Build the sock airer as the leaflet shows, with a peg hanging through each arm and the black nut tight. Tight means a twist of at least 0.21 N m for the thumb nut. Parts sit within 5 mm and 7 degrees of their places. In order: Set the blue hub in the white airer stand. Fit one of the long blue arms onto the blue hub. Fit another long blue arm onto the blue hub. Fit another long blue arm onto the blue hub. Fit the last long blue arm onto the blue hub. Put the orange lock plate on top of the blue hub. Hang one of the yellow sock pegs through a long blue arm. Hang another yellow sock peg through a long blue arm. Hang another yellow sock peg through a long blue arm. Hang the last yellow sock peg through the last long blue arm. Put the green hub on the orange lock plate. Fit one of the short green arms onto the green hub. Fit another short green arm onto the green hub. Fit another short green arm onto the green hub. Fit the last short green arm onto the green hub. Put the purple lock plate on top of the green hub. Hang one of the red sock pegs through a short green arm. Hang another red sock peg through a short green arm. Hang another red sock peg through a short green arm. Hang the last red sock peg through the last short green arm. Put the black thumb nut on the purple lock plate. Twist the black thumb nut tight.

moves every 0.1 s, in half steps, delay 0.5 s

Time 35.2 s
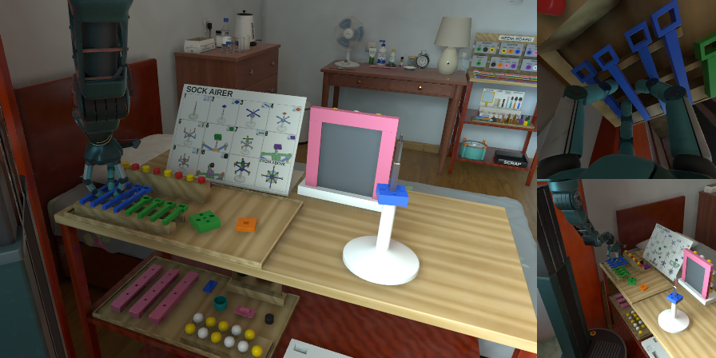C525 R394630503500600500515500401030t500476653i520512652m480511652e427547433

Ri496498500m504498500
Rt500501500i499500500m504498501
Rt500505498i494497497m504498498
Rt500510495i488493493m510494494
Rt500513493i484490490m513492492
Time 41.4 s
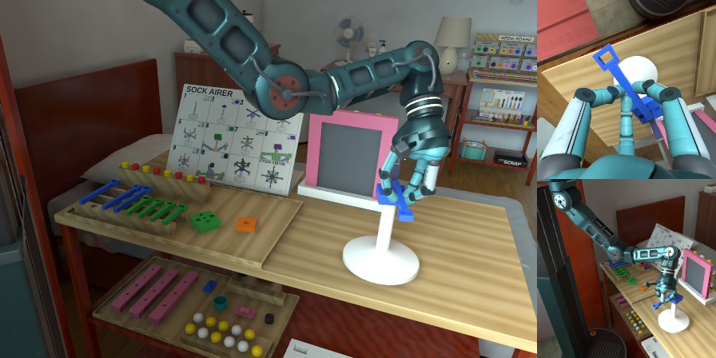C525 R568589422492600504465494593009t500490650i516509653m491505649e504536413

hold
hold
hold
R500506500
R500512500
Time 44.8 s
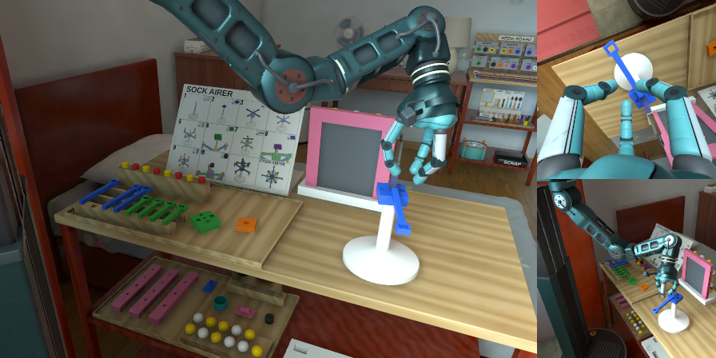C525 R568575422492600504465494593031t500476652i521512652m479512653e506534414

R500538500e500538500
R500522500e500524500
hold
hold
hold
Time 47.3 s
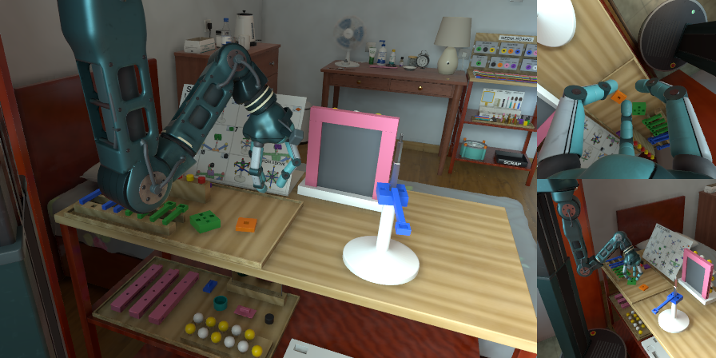C525 R500590441503600500401503488031t500476652i521512652m479512653e451571395

R387522568501446501500
R384524565501448501500
R383526564501450501500
R383528561500450503500
R383530558498452504500
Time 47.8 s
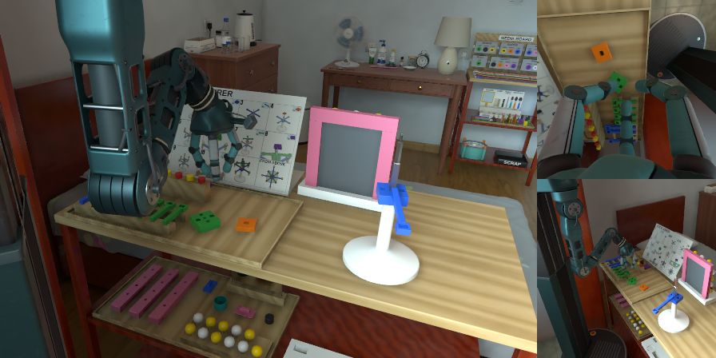C525 R471594460506600504423507437031t500476652i521512652m479512653e448571390

R382536557498454504500
R383540555498456504500
R383542555497460503500
R385544554497462503500
R386548558496464504500
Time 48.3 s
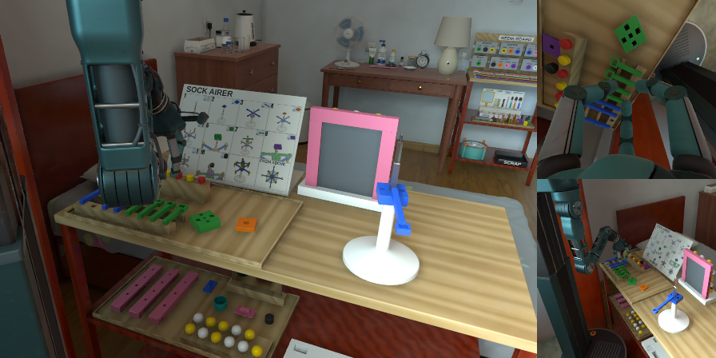C525 R441601476504600505461506408031t500476652i521512652m479512653e448570397

R392550559496470504500
R399548560498478504500
R413546558500484503500
R433536548500490503500
R452526537
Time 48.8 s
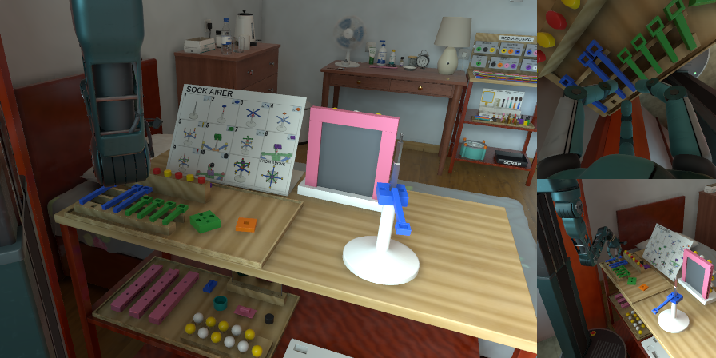C525 R410612490502600502499502400031t500476652i521512652m479512653e440568411

R472516525
R486508515
R495502507
hold
hold
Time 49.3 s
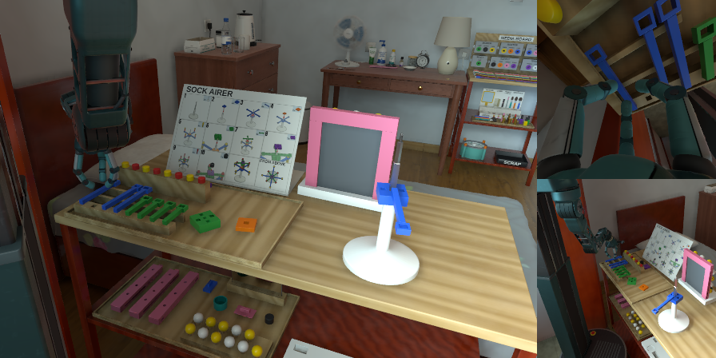C525 R388624503501600500516500401031t500476652i521512652m479512653e426559429

hold
hold
hold
R500500500
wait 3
R500516500t500505500i496498500m505497500
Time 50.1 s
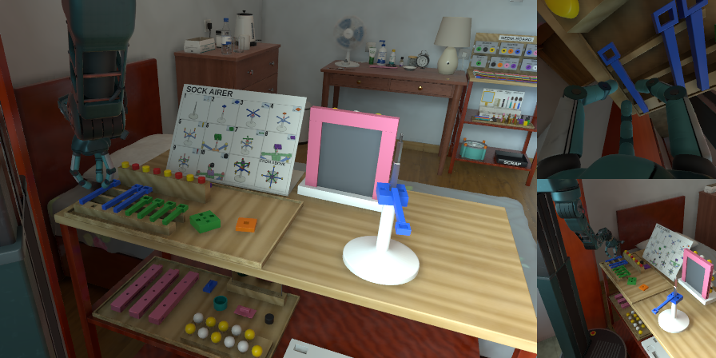C525 R385625506500600500516500401031t500476652i521512652m479512653e423556434

R500530500
R500528500t500505500i496498500m505497500
R500518500t500505500i496498500m505497500
Ri496498500
Rt500503499i495497498m505497498
Rt500507496i489494494m511494494
R503504500t500511494i485491491m515491491
R503492500
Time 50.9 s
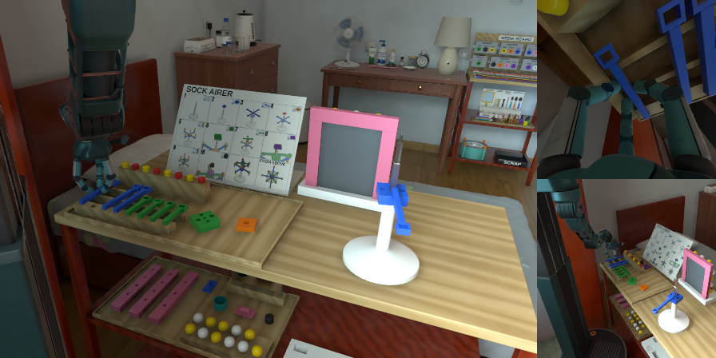C525 R385630506500600500516500401022t500481652i517510652m483510653e422555435

R503474500
R507446499501504499500i485491491
R511430498503508500500
R507452496
R504484499
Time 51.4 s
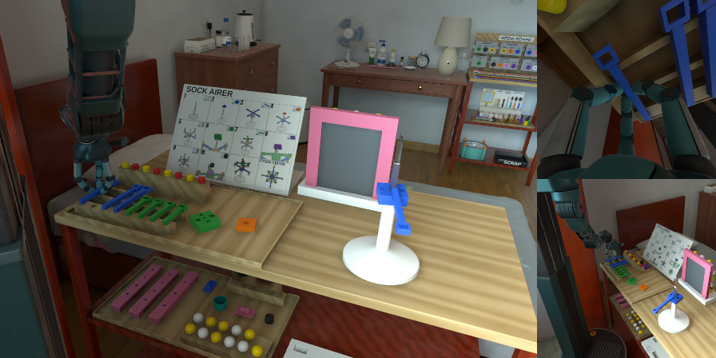C525 R385631506500600500516501401013t500486651i515509652m488507651e422554435

hold
R500500500
hold
hold
R543468497507526502500
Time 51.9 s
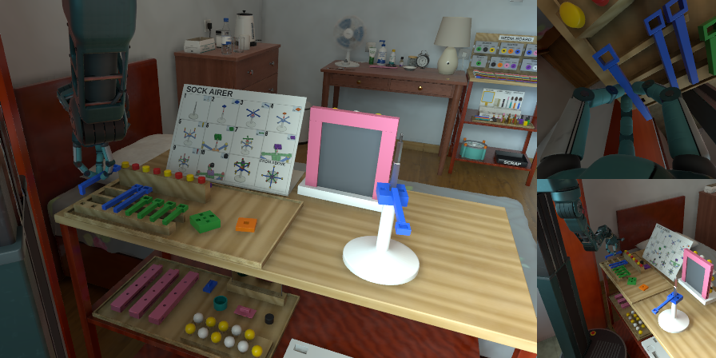C525 R387619506499600502512502401010t500488650i516509652m491505650e424557432

R585440494514556507500
R603444489519574512500
R600462486522580513500
R594474489523584514500
R584482492523584517500
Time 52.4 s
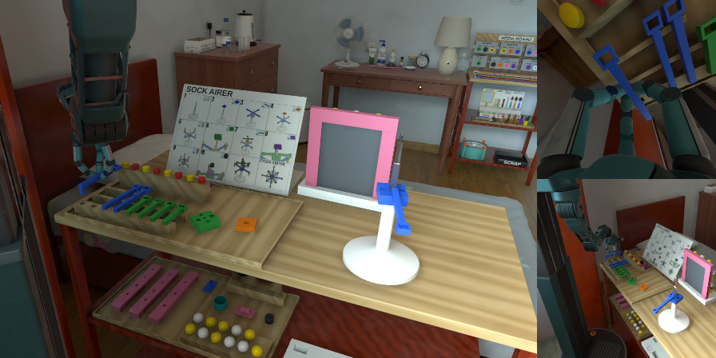C525 R387619506500600502512502401010t500488650i516509652m491505650e424557432

R581488492523584520500
R581490492523584523500
R584490492524582524500
R586490491524580524500
R586492491525580526500
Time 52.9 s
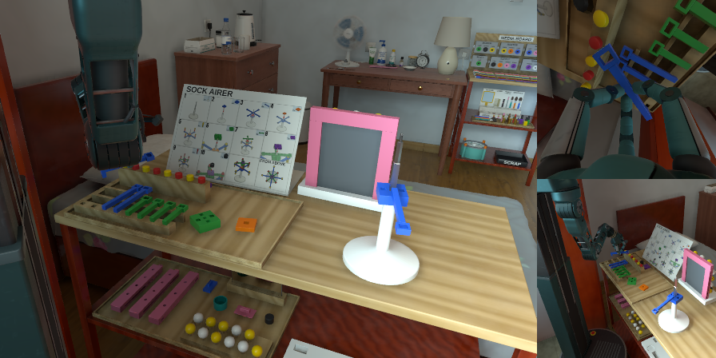C525 R411607504496598521450516415010t500488650i516509652m491505650e435565420

R584494492525578528500
R584494492528576531500
R587494493529578533500
R588494491529576533500
R590492493529574533500
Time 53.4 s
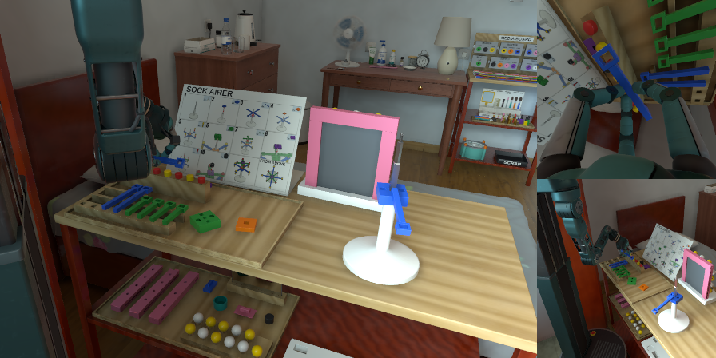C525 R433603502500590544403511478010t500488650i516509652m491505650e441568413

R591492491530574534500
R593492493532574539500
R595492493532572539500
R597492492532572539500
R597490492533570540500
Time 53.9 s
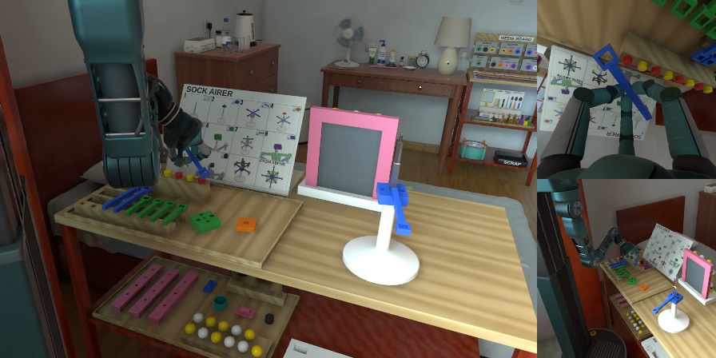C525 R457602500513578562414478546010t500488650i516509652m491505650e446569410

R600488492531570542500
R601488493530570543500
R602488492530570546500
R601486491528570547500
R600484489525568547500
